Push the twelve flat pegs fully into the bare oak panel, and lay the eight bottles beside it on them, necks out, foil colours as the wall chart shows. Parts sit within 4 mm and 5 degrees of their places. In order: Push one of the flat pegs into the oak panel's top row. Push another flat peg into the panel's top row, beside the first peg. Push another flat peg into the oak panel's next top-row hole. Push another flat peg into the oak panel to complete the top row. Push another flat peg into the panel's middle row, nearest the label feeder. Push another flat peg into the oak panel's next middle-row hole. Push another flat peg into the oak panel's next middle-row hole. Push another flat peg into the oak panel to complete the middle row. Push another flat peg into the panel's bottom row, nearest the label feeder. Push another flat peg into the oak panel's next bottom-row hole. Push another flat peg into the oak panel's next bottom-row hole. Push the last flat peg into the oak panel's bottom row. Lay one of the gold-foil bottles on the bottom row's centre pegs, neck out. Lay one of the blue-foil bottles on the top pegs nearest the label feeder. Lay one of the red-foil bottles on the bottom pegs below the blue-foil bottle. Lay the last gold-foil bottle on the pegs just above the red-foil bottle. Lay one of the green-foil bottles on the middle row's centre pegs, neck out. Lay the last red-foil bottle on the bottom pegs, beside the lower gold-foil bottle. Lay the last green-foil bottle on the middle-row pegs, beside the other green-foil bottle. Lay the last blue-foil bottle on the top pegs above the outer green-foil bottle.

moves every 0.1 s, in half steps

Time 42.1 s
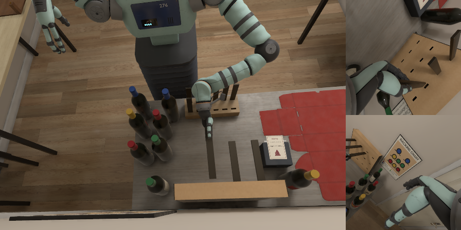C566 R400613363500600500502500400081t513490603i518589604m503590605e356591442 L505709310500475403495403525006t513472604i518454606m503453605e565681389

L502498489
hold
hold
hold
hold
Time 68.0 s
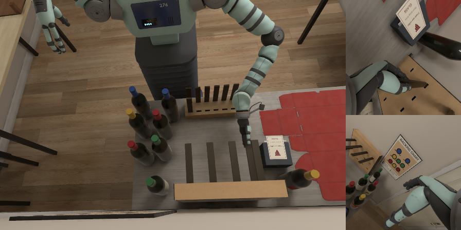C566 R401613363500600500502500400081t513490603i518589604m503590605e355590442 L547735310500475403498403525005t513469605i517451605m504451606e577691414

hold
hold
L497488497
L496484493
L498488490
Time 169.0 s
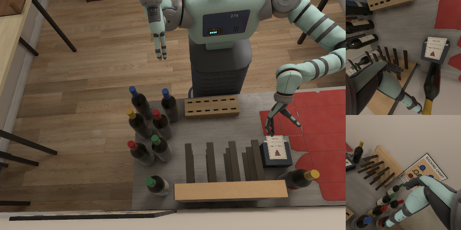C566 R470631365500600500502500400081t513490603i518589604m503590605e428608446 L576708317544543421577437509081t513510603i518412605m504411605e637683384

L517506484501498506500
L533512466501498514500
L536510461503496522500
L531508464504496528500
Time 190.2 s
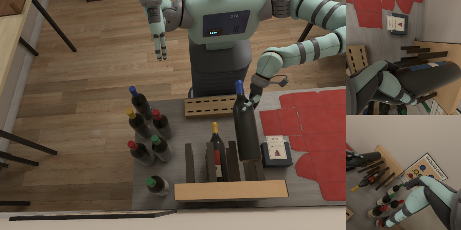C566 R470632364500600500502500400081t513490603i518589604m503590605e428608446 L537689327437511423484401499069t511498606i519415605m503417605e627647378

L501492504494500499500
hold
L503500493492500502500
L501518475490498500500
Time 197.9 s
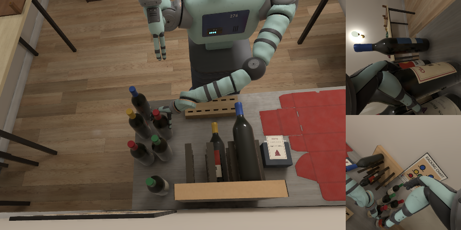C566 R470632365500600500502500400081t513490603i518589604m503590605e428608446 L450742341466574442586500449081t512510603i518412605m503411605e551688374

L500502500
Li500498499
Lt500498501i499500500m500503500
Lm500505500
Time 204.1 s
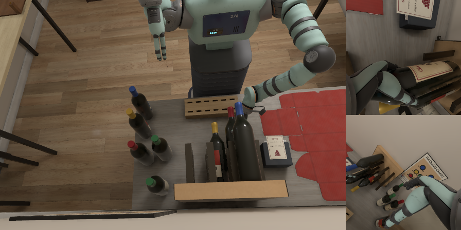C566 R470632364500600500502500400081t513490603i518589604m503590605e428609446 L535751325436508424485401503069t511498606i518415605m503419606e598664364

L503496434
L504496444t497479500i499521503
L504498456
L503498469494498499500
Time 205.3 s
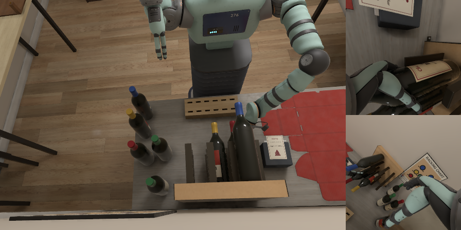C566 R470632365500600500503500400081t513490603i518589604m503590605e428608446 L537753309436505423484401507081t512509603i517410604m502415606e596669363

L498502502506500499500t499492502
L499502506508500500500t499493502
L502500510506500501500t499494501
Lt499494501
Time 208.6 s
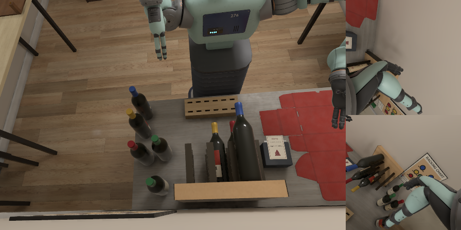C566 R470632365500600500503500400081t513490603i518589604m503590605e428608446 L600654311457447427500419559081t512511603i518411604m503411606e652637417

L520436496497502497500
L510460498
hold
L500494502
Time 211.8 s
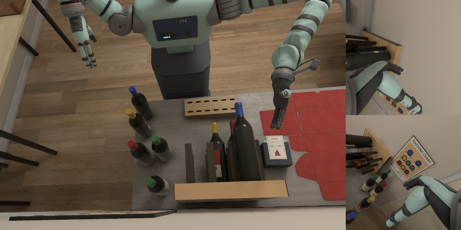C566 R412632363497600498513499401081t513490603i518589604m503590605e372611445 L550645309455447428499420560081t512511603i518411604m503411606e599636419

R433514495495460513500e446542498
R426526488491450516500e436554490
R426540480490440519500e432564483
R434554472487432523500e434574470
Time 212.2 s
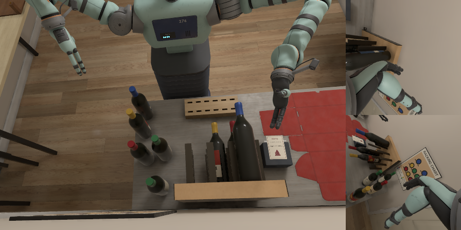C566 R396640359487598488552496415081t513490603i518589604m503590605e358623443 L550645309455447428499420560081t512511603i518411604m503411606e599636419

R451566464483424526500e439580458
R473576455480416529500e449582446
R497580449476412530500e461584435
R521580450472412529500e471580429
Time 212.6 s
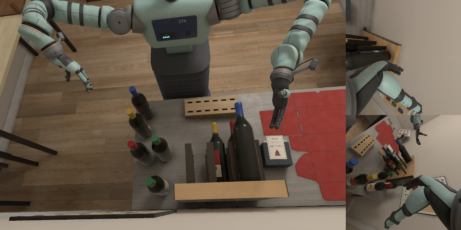C566 R392657347484591461594501465081t513490603i518589604m503590605e346641431 L549645309455447428499420560081t512511603i518411604m503411606e599635419

R544574451469414527500e485570425
R560564456466418524500e497562423
R568552464468426522500e502554430
R566542475471438517500e509542439
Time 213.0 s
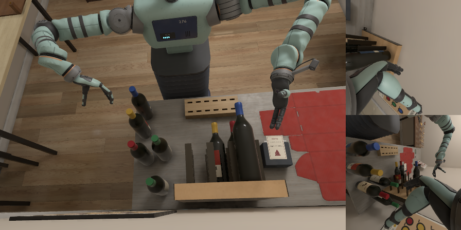C566 R406671336501576436596517522081t513490603i518589604m503590605e344656414 L550645309456447428499420560081t512511603i518411604m503411606e599636419

R556530485476450512500e510528455
R541518493483466508500e509518467
R522506497491482504500e506512480
R506500501e503502493
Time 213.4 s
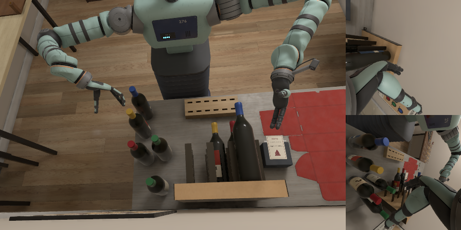C566 R414675334512570429588526540081t513490603i518589604m503590605e346660407 L550645309456447428499420560081t512511603i518411604m503411606e599636419

hold
hold
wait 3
R499496504
R499494506
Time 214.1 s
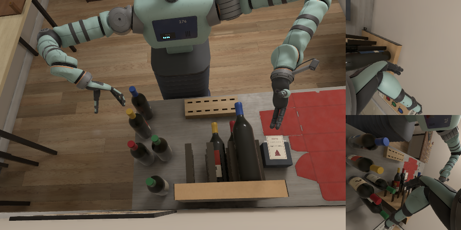C566 R413675334512570429588525540081t513490603i518589604m503590605e346660407 L550645309455447428499420560081t512511603i518411604m503411606e599636419

hold
hold
hold
R503526505502498500500
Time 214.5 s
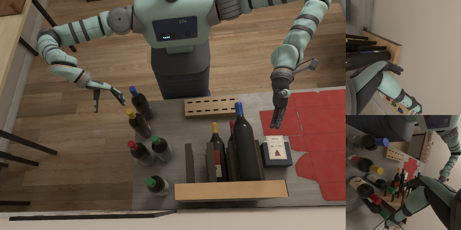C566 R413675334512570429588525540081t513490603i518589604m503590605e346659407 L550645309455447428499420560081t512511603i518411604m503411606e599636419

R507554511506496501500
R511566522514490499500
R517574531520484498500
R520578534519482494500
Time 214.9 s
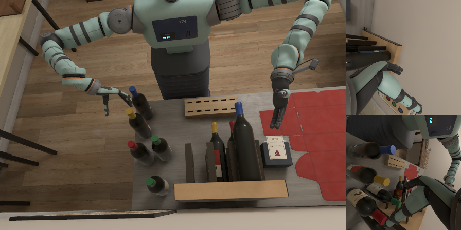C566 R417692339519577439584519550081t513490603i518589604m503590605e345665407 L550645309455447428499420560081t512511603i518411604m503411606e599636419

R520578534517482492500
R511580530512484489500
R498582525507486484500
R489584523502488483500
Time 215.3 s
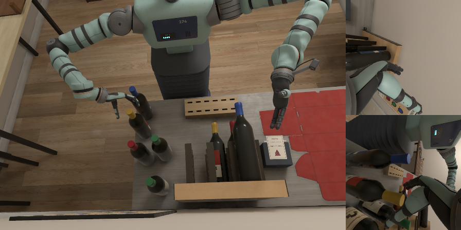C566 R419711345534578448579506561081t513490603i518589604m503590605e344675409 L550645309455447428499420560081t512511603i518411604m503411606e599636419

R484580522500492482500e493546532
R486566520499496486500
R491550514498498492500
R495526507
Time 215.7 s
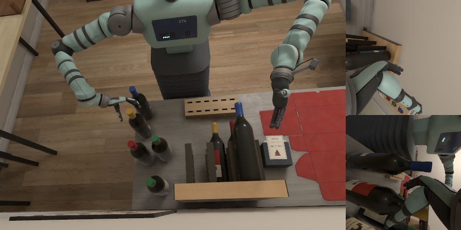C566 R416725349543574449577499564081t513490603i518589604m503590605e343684416 L550645309455447428499420560081t512511603i518411604m503411606e599636419

R498506502
hold
hold
hold
hold
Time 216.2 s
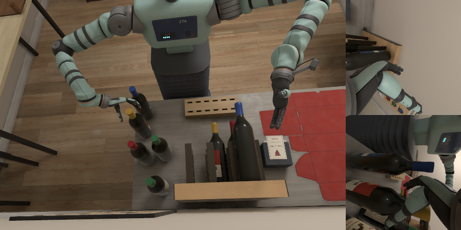C566 R416725348543574449577500564081t513490603i518589604m503590605e343685416 L550645309455447428499420560081t512511603i518411604m503411606e599636419

R505522495500498500500
R511548487
R515556484
R515554484
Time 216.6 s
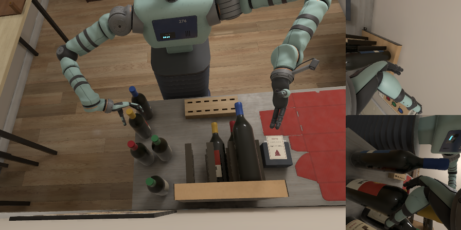C566 R418734346543574449576499564081t513490603i518589604m503590605e346692413 L550645309455447428499420560081t512511603i518411604m503411606e599636419

R513546487
R512536489
R507518494
R502504502
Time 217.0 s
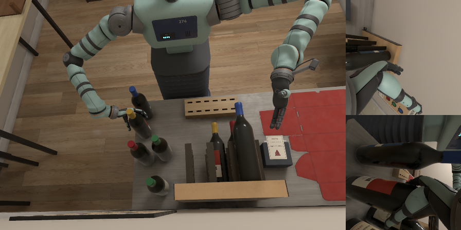C566 R421742343543574449577499564081t513490603i518589604m503590605e349699410 L550645309455447428499420560081t512511603i518411604m503411606e599636419

hold
Rt500502501m500497500
Rt500505501m500495500
Rm500495500
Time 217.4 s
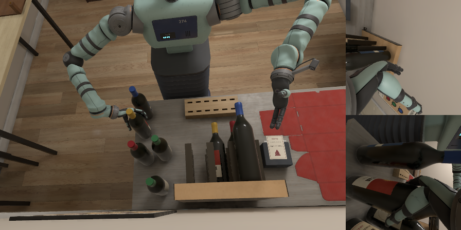C566 R421742343543574449577500564081t513493604i518589604m503586605e349699410 L550645309455447428499420560081t512511603i518411604m503411606e599636419

Rt500506500m500495500
Rt500506500m500495500
Rt500506500m500495500
Rt500506500m500495500
Rt500506501i500497501m500498500
Rt500518501i500489503m500495500
Rt501529499i499482504m500490500
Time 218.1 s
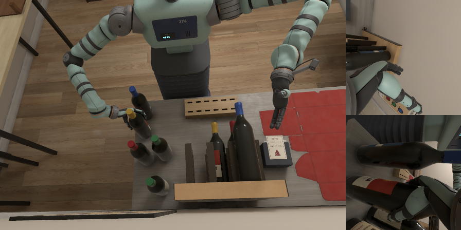C566 R421742343543574449577500564070t513500605i518586605m503581605e349699410 L550645309455447428499420560081t512511603i518411604m503411606e599636419

R502494502t502533497i499481504m500488500
R509478504500498500500t502534496m500487499
R522458505498496500500t502534496
R550442511497490503500t499535496m500490499e502474471
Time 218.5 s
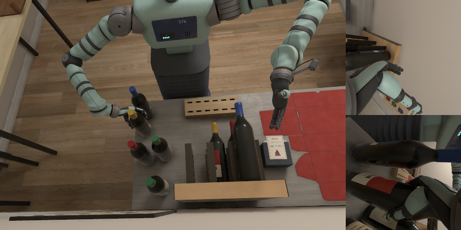C566 R424738343544574449575501566069t517499605i519584606m504578606e349697409 L549645308455447428499420560081t512511603i518411604m503411606e599636419

R570432519495484507500
R577440524491482514500
R575456522484480520500t496535496
R570466519481478523500
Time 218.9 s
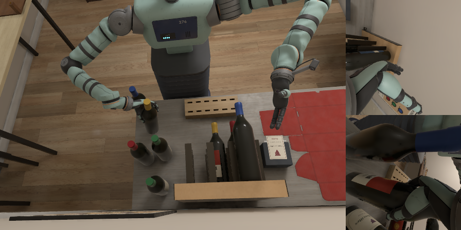C566 R441728347542575449564516575069t516499605i519584606m503578606e353693398 L550645309456447428499420560081t512511603i518411604m503411606e599636419

R566470518481480523500
R564474518480480521500
R564476520478480521500t495535495m501490499
R564476520476482520500
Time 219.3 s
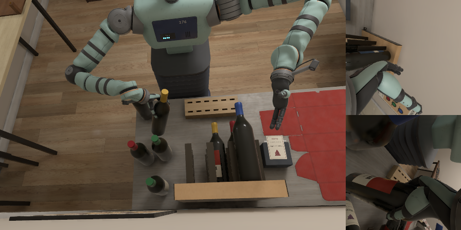C566 R455725350537573443547538579069t516500605i518585606m503579605e363690385 L550645309456447428499420560081t512511603i518411604m503411606e599636419

R564478520476482520500
R564480520476480520500
R564482520473480518500
R562484521473482518500
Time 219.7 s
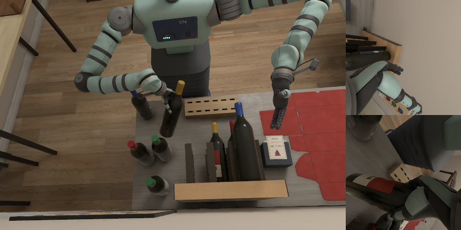C566 R470722353536566435529559576069t515500604i518585606m503579605e377687372 L550645309456447428499420560081t512511603i518411604m503411606e599636419

R560484521473482516500t494534496i499483503
R560486521473480514500
R560490521471480515500
R560492519470482513500
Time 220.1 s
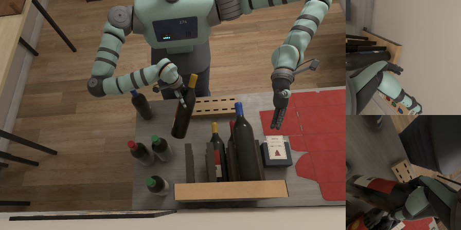C566 R485721356539556427511575565069t514501605i518586605m503580605e394684363 L550645309456447428499420560081t512511603i518411604m503411606e599636419

R560494519470482513500e580498482
R557496518470480511500e579500488
R557496516467480509500
R556498514467482509500m502487499
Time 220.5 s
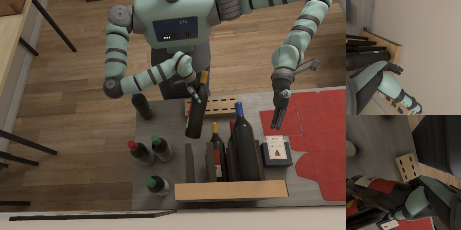C566 R499722359546543423497588547069t514502605i518587605m502580605e412683360 L550645309456447428499420560081t512511603i518411604m503411606e599636419

R558498513467482509500
R558500511467480508500
R558498509466480506500
R559498507466480504500e558514511
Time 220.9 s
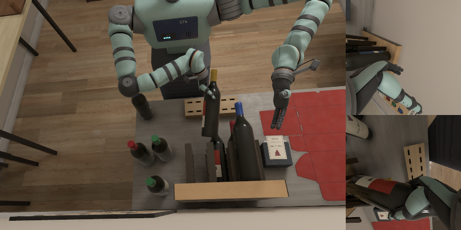C566 R513723360556528422487596525069t513502605i518587605m503581605e427683361 L550645309456447428499420560081t512511603i518411604m503411606e599636419

R559498507466480502500
R565498506467482501500
R571496504469484501500
R564494504478490501500
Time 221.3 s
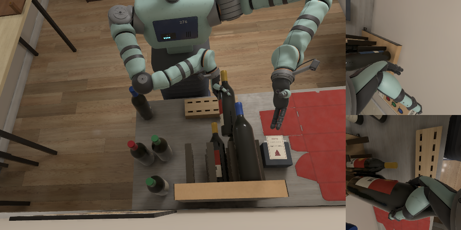C566 R530723361565513425484599503069t512502605i518587605m502581605e440685365 L550645309456447428499420560081t512511603i518411604m503411606e599636419

R549490501485494499500
R525490501
hold
Rt499531496m504485500
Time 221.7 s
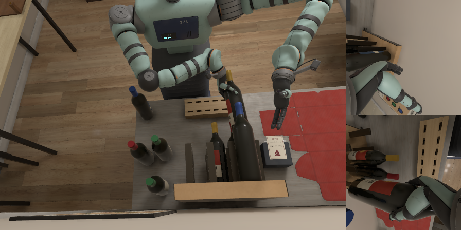C566 R535723361567511426484599500069t511502605i518587605m502581605e446685367 L550645309456447428499420560081t512511603i518411604m503411606e599635419

hold
hold
hold
hold
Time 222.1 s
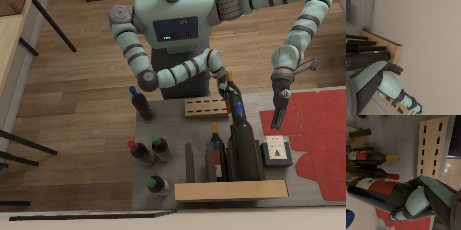C566 R535723360567511426484599500069t511502605i519587605m503582605e446685367 L550645309456447428499420560081t512511603i518411604m503411606e599636419

R497490503
hold
Rt500531496i498482503
hold
